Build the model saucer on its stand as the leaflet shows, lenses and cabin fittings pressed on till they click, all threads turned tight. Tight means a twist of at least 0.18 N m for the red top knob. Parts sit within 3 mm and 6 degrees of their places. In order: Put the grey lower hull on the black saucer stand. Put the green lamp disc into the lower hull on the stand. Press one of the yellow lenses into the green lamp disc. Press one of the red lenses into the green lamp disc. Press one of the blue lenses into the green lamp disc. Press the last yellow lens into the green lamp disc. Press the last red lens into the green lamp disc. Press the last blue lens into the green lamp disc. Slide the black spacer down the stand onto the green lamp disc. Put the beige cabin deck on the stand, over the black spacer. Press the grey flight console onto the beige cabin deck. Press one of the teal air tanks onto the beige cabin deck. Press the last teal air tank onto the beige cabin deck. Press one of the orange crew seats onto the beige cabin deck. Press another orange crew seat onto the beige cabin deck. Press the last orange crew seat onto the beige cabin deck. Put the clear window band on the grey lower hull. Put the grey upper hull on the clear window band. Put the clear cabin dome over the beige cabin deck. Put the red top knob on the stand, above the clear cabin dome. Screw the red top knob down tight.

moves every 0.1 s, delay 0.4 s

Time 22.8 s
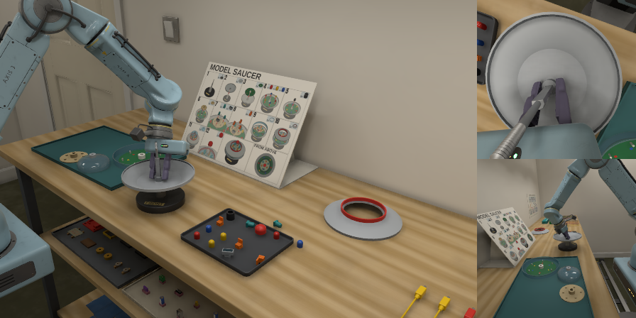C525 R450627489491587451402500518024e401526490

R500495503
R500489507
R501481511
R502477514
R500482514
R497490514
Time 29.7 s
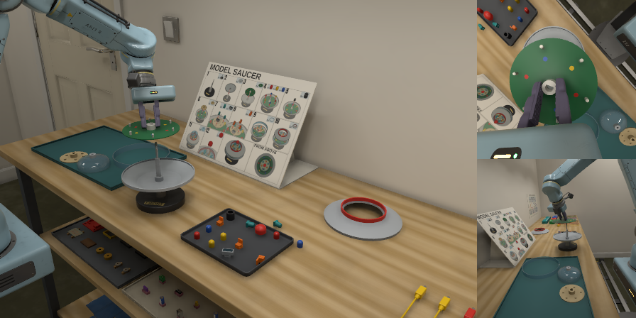C525 R447596498512587452403500475021e382514479

R501502498
hold
hold
hold
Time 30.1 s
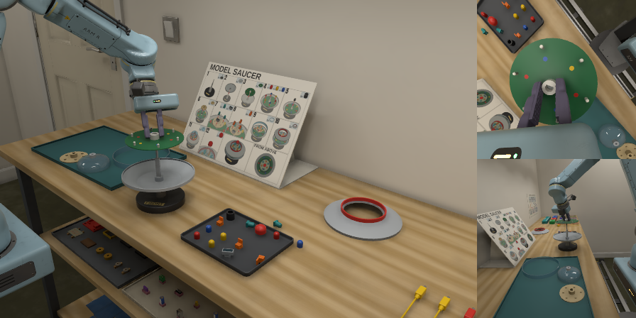C525 R451599488515587453405499468021e382513475

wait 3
R500501500500499499500
R501503501
R501504501500500499500
R500505501
R499506500
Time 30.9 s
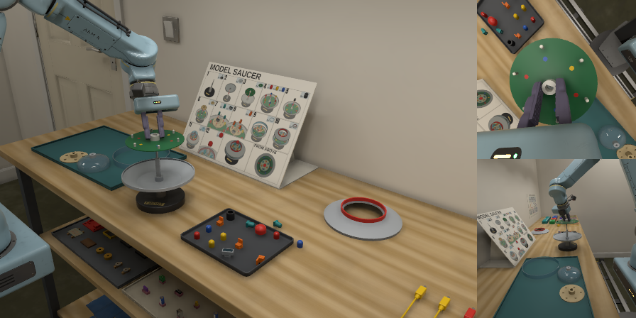C525 R451599487516587453405499468021e383513475

R500506500
R500506500
R500505500
R500505500
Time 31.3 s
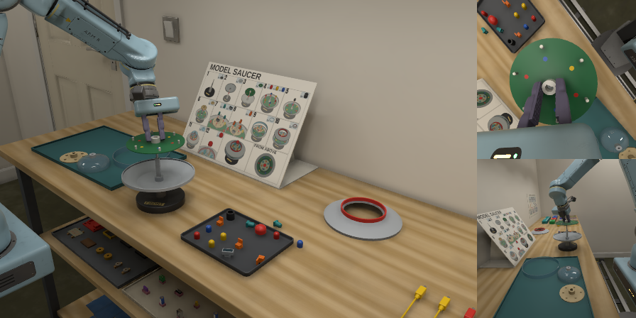C525 R451601488517587453406501467021e383513476

R500505500
R500506500
R500506500
R500505500
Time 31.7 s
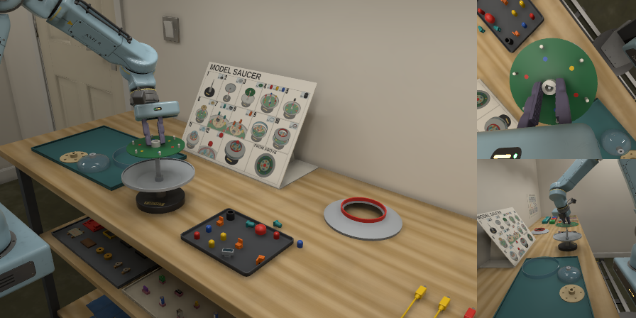C525 R451604488517587453406501467021e384514477

R500505500
R500506500
R500506501
R500505501
